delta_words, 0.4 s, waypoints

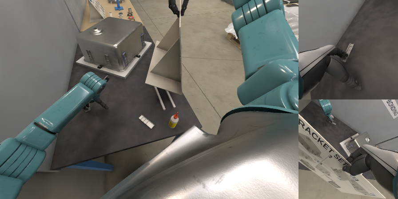R 126 155 544, 27 96 3, -95 26 17, 0, tips 16 39 124, 22 51 125, 4 52 125. L -286 498 298, 12 99 -1, 99 -12 -11, 96, tips 15 10 123, 21 -104 125, 4 -105 125. Base. Head -35 55. Camera 1301, 0 82 57, 100 0 0

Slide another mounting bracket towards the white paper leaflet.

R up 2 tipaway 0t504525488i497482491m501492496 L right 60 near 10 tipnear 1 cw 14 tipright 4t501500500i500501500m500501500 B499500500 E500500
